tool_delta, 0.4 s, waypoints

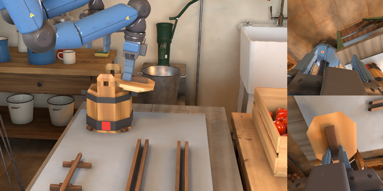R -48 415 1359, -16 99 2, -10 0 -100, 21. L -182 401 1707, 0 100 0, 75 0 -66, 94. Base. Camera 603, 0 34 94, 100 -1 0

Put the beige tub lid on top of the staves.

R489501503500518500479 L500500500
